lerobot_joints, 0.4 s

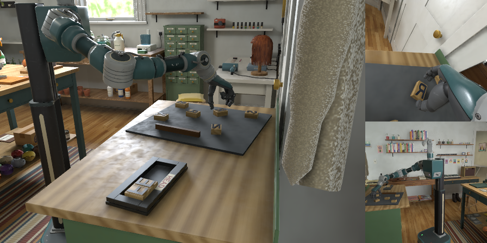R joints 60 43 -66 82 57 -53 18, 667 -164 54, 4 1 -100, 93 36 4, 62, tips 15 8 125, 24 85 125, 6 85 126, -10 41 66, -22 39 60. Torso joints 736. Base. Camera 428 -1354 429, 6 93 -35, 100 -7 -1
{"j1.pos": 60.2, "j2.pos": 42.7, "j3.pos": -65.5, "j4.pos": 82.4, "j5.pos": 56.6, "j6.pos": -52.5, "j7.pos": 17.9, "grip.pos": 65, "thumb_x.pos": 15.3, "thumb_y.pos": 8.4, "thumb_z.pos": 124.6, "index_x.pos": 23.9, "index_y.pos": 85.4, "index_z.pos": 125.4, "middle_x.pos": 6.3, "middle_y.pos": 85.5, "middle_z.pos": 125.5, "ring_x.pos": -10.1, "ring_y.pos": 40.6, "ring_z.pos": 65.6, "little_x.pos": -21.6, "little_y.pos": 39.3, "little_z.pos": 59.5, "t1.pos": 736.0, "forward.pos": 0.0, "left.pos": 0.0, "turn_left.pos": 0.0}

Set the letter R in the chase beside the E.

{"j1.pos": 58.9, "j2.pos": 42.3, "j3.pos": -65.6, "j4.pos": 81.4, "j5.pos": 55.7, "j6.pos": -50.4, "j7.pos": 17.7, "grip.pos": 62, "thumb_x.pos": 15.3, "thumb_y.pos": 10.4, "thumb_z.pos": 124.6, "index_x.pos": 23.9, "index_y.pos": 82.4, "index_z.pos": 125.4, "middle_x.pos": 6.3, "middle_y.pos": 82.5, "middle_z.pos": 125.6, "ring_x.pos": -10.1, "ring_y.pos": 40.9, "ring_z.pos": 65.4, "little_x.pos": -21.4, "little_y.pos": 39.1, "little_z.pos": 59.7, "t1.pos": 736.0, "forward.pos": -0.1, "left.pos": 0.0, "turn_left.pos": 0.0}
